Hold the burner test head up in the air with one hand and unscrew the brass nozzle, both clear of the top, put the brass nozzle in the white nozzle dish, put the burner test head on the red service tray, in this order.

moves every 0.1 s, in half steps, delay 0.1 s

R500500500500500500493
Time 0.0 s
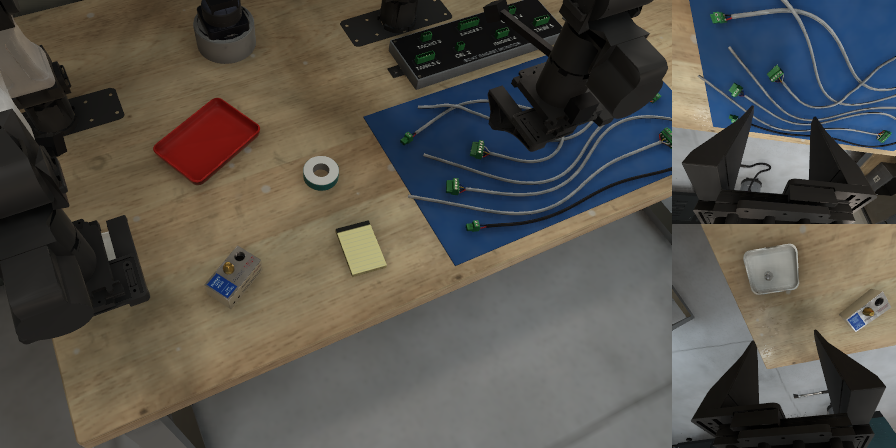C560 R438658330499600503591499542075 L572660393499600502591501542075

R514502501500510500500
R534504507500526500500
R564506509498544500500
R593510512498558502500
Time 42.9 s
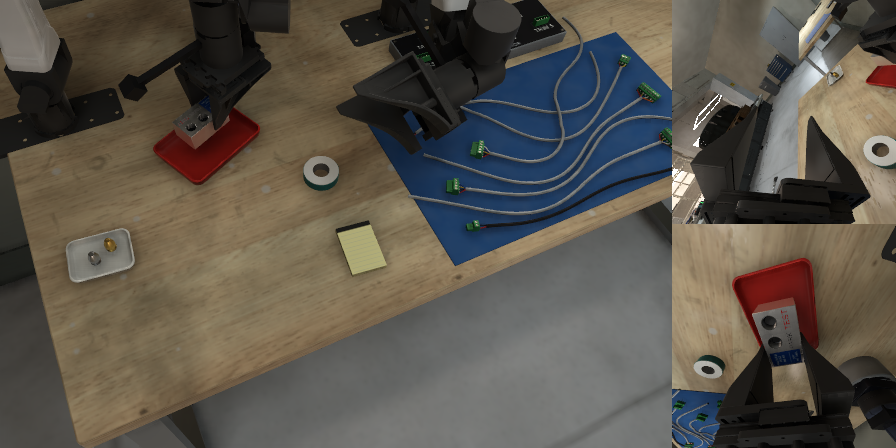C560 R464672398501600502422500563040 L512636377418501443475590536065

hold
hold
R496514502498500502500
R496526506
R496538504
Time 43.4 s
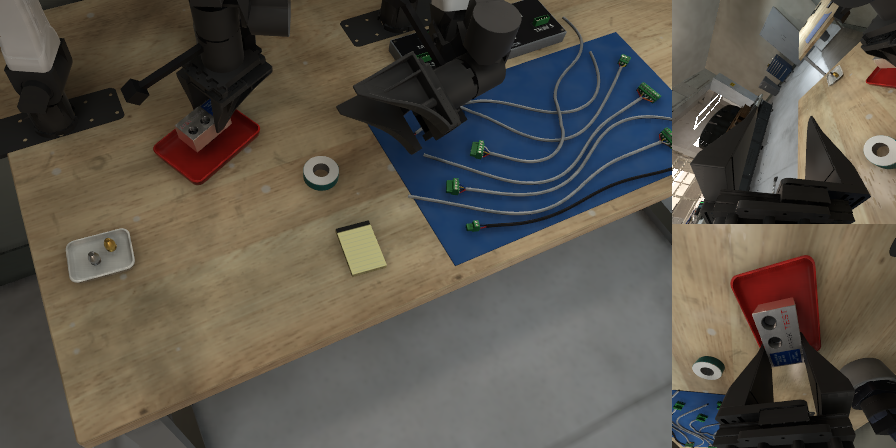C560 R464674399502600502422500563040 L512636377418501443475590536065

R496542502500500500500
R496536500
R496526500
R496518500
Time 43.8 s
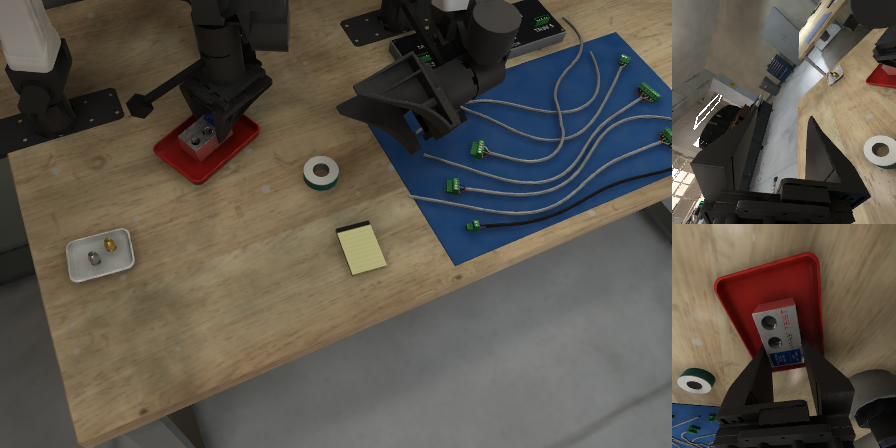C560 R464681399502600502422500563040 L512636377418501443475590536065

hold
hold
R496518500500500500520
hold
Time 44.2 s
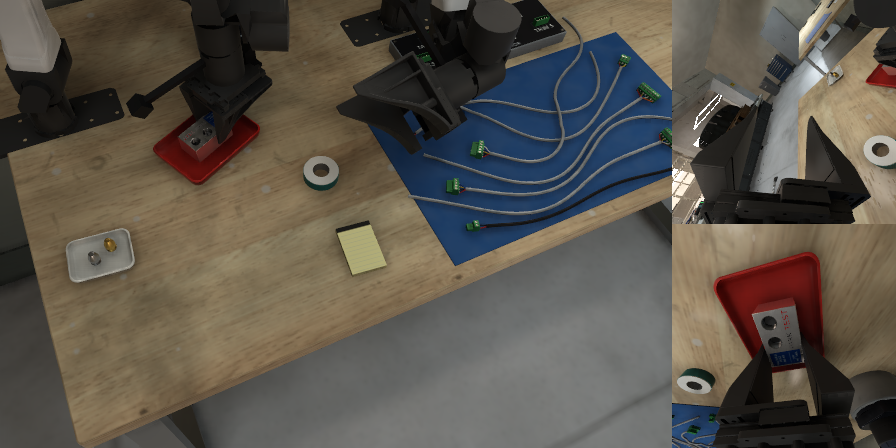C560 R464681399502600502422501563040 L512636377418501443475590536065

hold
R502506500
R502498500
R502484500
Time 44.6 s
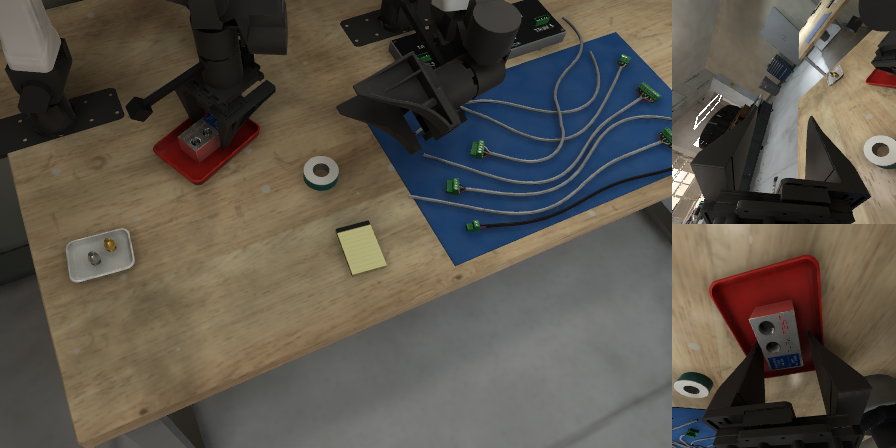C560 R464682399502600501422501563060 L512636377418501443475590536065

R502462500
R508438502
R510420504
R508414502
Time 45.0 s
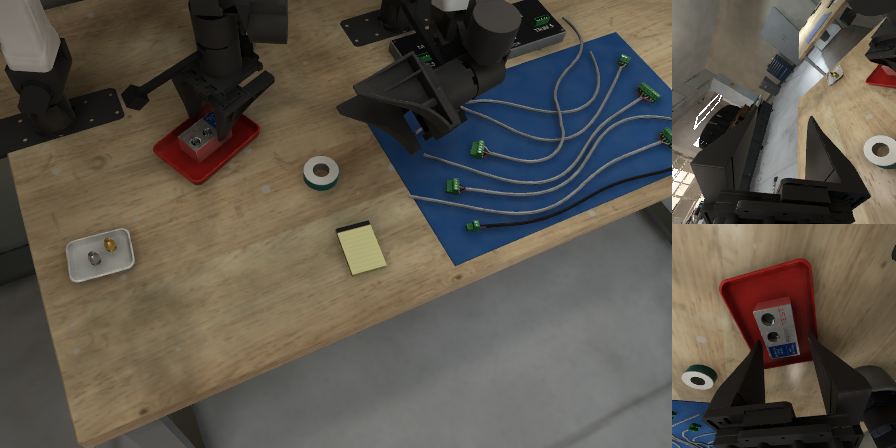C560 R463675399500600501422499563060 L512636377418501443475590536065

R504424502
R502442502
R500460502
hold
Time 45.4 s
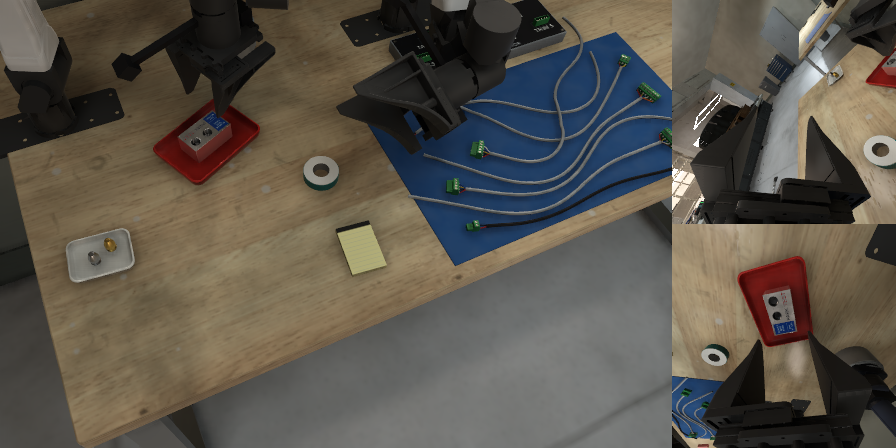C560 R464663399501600501422500563060 L512636377418501443475590536065

hold
hold
hold
hold
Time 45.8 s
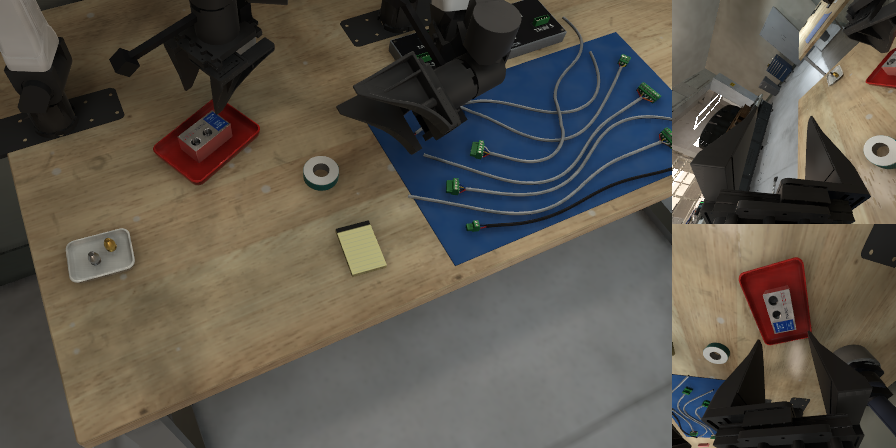C560 R464662399500600501422500563060 L512636377418501443475590536065

hold
hold
hold
hold
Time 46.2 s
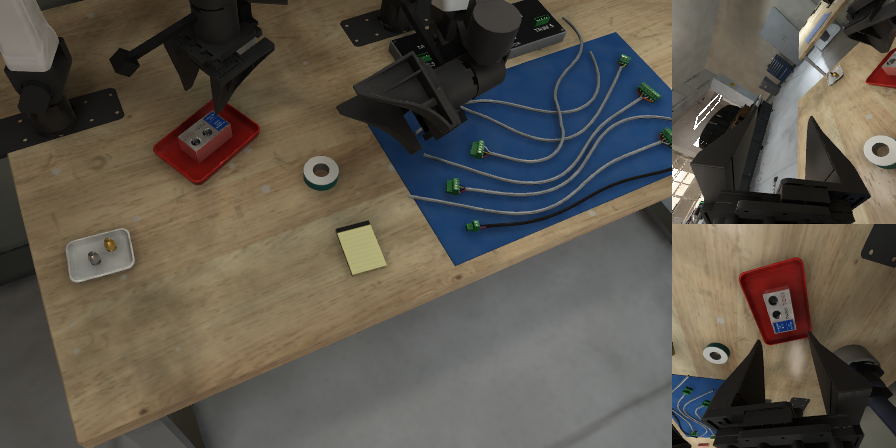C560 R464662399501600501422500563060 L512636377418501443475590536065

done
